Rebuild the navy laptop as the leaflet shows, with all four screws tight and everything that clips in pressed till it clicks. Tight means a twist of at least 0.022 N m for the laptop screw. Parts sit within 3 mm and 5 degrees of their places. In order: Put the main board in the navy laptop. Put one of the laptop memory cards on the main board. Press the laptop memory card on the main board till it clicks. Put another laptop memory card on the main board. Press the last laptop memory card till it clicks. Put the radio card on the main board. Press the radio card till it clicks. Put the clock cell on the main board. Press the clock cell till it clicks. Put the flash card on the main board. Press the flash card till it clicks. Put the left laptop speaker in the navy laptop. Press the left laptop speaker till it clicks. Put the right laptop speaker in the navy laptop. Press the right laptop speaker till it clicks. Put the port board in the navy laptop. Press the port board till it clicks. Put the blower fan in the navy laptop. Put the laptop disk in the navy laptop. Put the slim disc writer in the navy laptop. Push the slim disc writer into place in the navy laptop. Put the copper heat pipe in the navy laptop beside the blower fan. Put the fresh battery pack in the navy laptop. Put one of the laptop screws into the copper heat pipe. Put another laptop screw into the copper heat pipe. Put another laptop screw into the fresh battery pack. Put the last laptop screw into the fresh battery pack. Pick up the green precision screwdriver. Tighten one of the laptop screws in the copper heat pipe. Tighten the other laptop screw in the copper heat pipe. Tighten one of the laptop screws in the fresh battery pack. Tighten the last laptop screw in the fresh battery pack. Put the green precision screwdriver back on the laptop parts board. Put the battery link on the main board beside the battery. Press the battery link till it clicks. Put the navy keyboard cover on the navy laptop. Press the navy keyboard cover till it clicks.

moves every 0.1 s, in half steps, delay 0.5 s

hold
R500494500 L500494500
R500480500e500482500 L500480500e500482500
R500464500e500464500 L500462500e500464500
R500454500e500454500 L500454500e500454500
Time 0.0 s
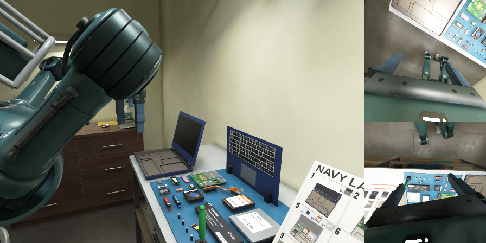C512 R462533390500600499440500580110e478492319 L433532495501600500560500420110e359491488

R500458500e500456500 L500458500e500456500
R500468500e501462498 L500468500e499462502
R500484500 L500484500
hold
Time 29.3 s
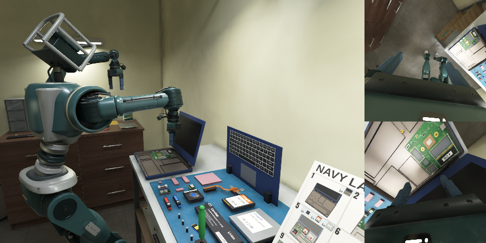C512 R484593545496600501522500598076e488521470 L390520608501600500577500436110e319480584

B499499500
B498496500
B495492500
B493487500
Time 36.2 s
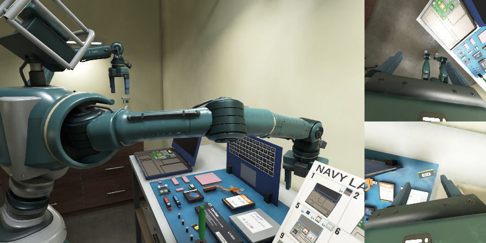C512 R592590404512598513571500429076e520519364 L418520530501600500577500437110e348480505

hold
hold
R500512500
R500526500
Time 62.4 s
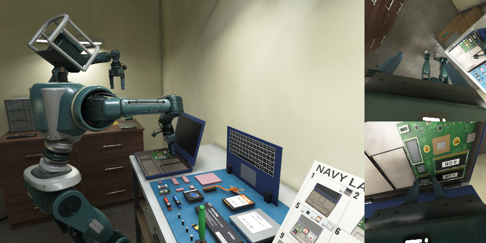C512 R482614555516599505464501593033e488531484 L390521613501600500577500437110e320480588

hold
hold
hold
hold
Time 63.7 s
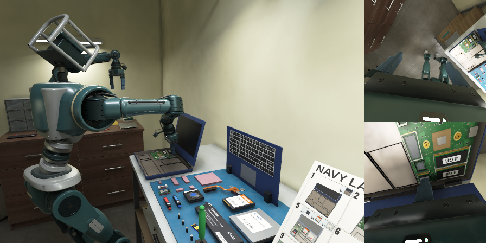C512 R484616556516599505464501593000e488532485 L390521613501600500577500437110e320480588

hold
hold
hold
hold
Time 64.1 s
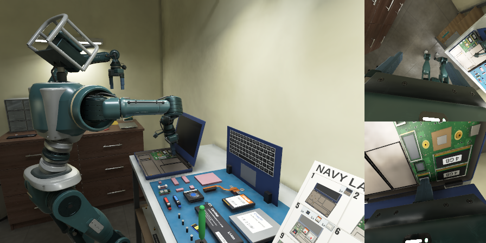C512 R484616556516598506464501593000e487533485 L390520612501600501577500437110e320480588

R500518500
R500502500
R499482497
R497466487
R492468460503504499500
R488484428502508496500e519476442
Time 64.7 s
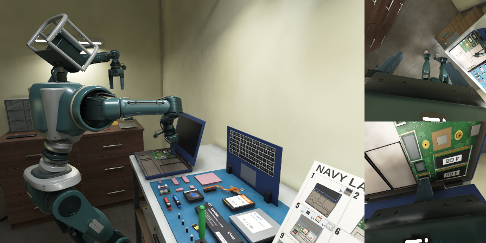C512 R484616556516599505463501593000e487533485 L390520612501600501577500437110e320481588

R487494403502512496500e521480425
R487496390502514496530e517486410
R495498383500514496500e515492402
R508498385500514496500
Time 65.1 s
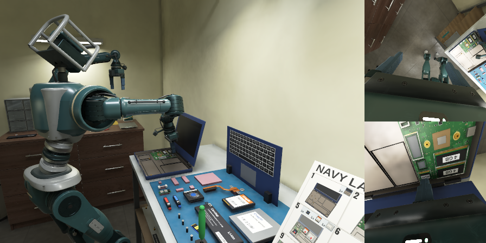C512 R484611553516599506464501593000e489530481 L390520613501600500577500437110e320481588

R527496392500514496500
R542504393500514496500
R560500401500516496500
R571500402500516496500
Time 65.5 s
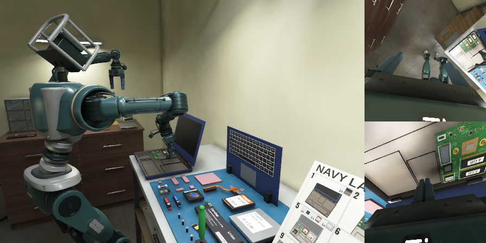C512 R481610530520598505473500596011e493527463 L390521613501600500577500437110e320481588

R576500402500516496500
R577500403498516495500
R578500405498514495500
R582498407501514494500
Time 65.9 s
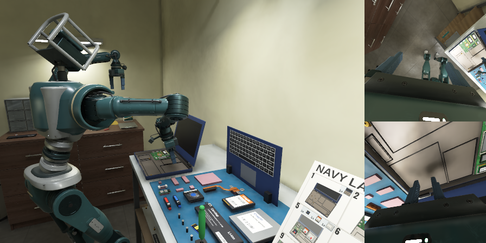C512 R489610509523597504483500599030e492527439 L390521613501600500577500437110e320480588

R583500413501516494500e461516437
R589500420498516495500e472514458
R597498435498512495500
R605498444500510496500
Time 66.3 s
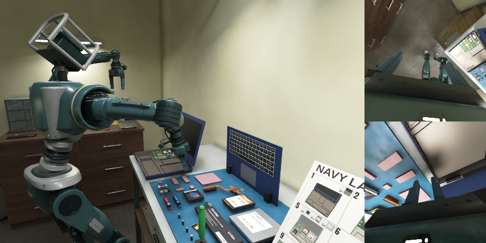C512 R505610488527596501494500600030e484529418 L390521613501600500577500437110e320480588

R611500451499510497500
R613500460499510497500
R613500464500510496500
R611500465500510496500e531488550 Le502500501
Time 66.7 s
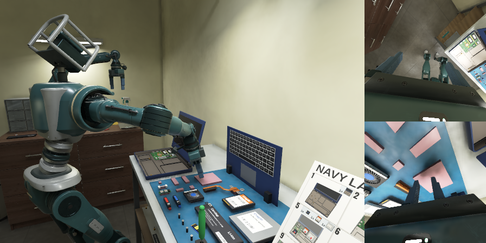C512 R524610472530595498505500600030e477531409 L390521613501600500577500437110e320481588

R594500470500508496500
R574498480500506496500
R540514489
R517520498
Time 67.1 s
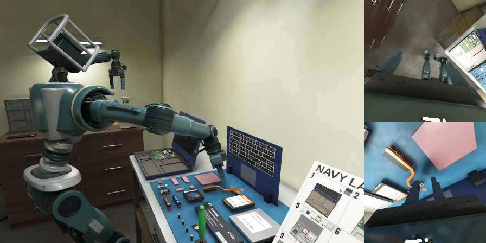C512 R547610462532595496512500599030e481531414 L390521613501600500577500437110e320481588

R503516499498502499500
hold
R498500499500500500500
hold
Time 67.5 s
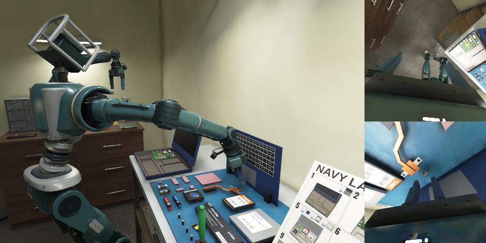C512 R563611458533594495516500599030e486529423 L390521613501600500577500437110e320481588

R500500500
hold
hold
R497508501500500500495
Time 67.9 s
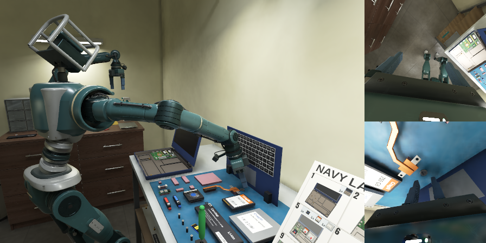C512 R563613457534594494517500599030e487530424 L390521613501600500577500437110e320481588

R495516502498500499500
R496522503
R499520502
R500518500
R500514500
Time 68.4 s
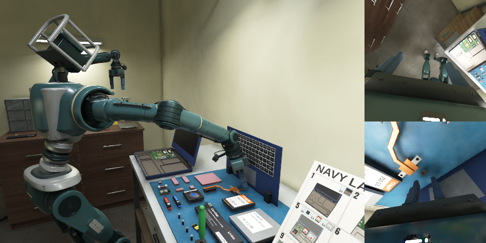C512 R563613457534594494517500599027e487530424 L390521613501600500577500437110e320481588

R500508500
hold
hold
hold
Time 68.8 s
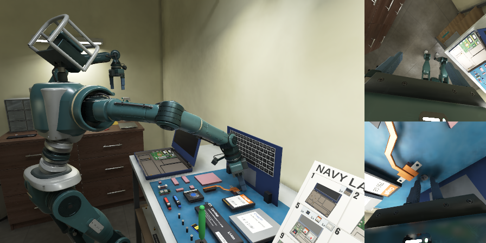C512 R562617458534594493517501599025e487531426 L390521613501600500577500437110e320481588

R500500500499500502482
hold
hold
hold
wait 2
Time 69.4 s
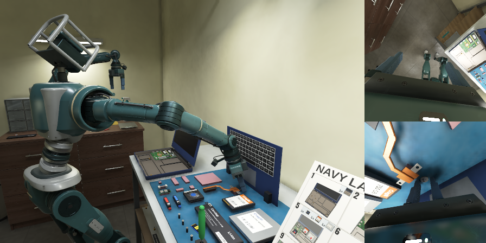C512 R562618458534594494517501599021e488531426 L390521613501600500577500437110e320481588

R500484500
R495470502
R477468506
R452476514500496500500
R421480522500492500500
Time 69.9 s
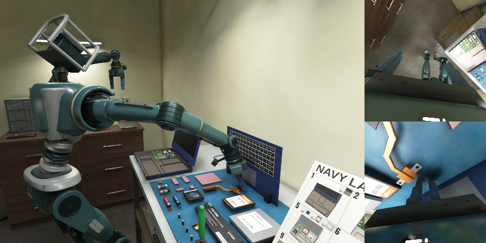C512 R562618458533594493517501599018e488531426 L390521613501600500577500437110e320481588

R397480530500492500500
R383480534500490500500
R380480537500490500500
R381482542502490501500
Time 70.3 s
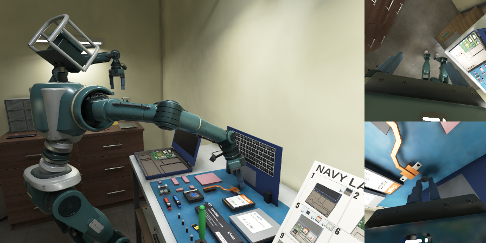C512 R557612459534594494516501599018e485530420 L390521613501600500577500437110e320481588

R386486547501490503500
R390490556499488502500
R397494568499486502500
R404498581499486502500
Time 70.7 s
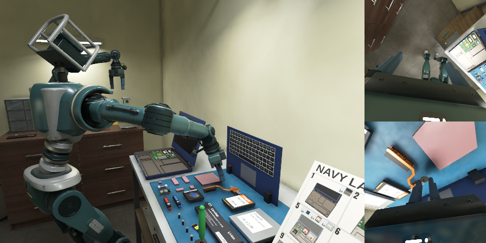C512 R534608466535594496509501600018e477531408 L390521613501600500577500437110e320481588

R409500588501484503500
R411500594502484501500
R414500597502484501500e551486601
R414500597500484500500e549486615
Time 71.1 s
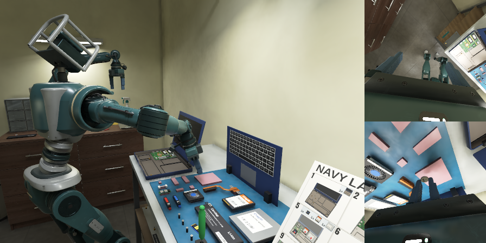C512 R512605478535594499500501600018e477531408 L390521613501600500577500437110e320481588

R416502596500484500500e538488628
R426504599499484502500
R440504604501484503500
R459508609502486501500
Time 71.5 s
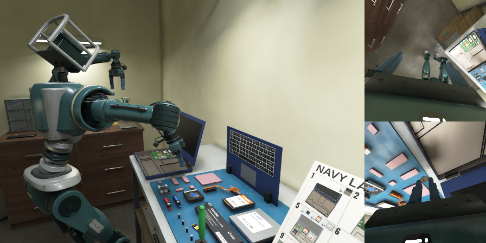C512 R493605497534594503489500599018e487529425 L390520613501600501577500437110e320480588

R477512614502486501500
R495514619502484501500
R506516618502484501500
R510514602500488500500e480502582
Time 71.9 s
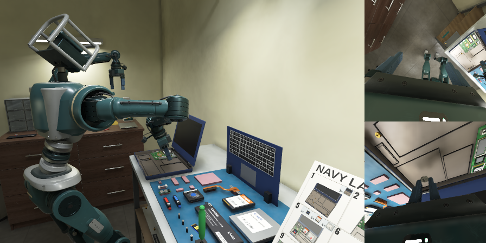C512 R478605517533594507478501598018e493528452 L390521613501600500577500437110e320480588

R511514580500490500500e480504564
R507520547
R505526516
R502518501
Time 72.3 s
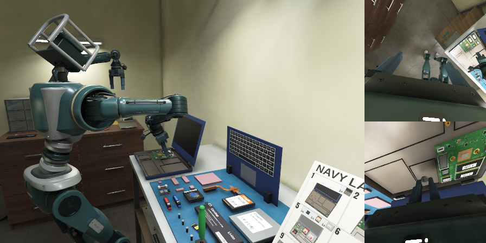C512 R476608542532594511468500595018e491530474 L390521613501600501577500437110e320480588

hold
R500500500
hold
hold
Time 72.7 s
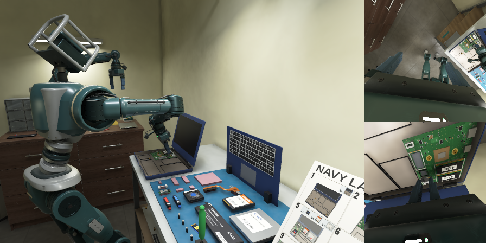C512 R477612553532594512464501593018e488532483 L390521613501600500577500437110e320481588

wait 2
R501506498
R501514498
R501518498
R498514499
R498508499
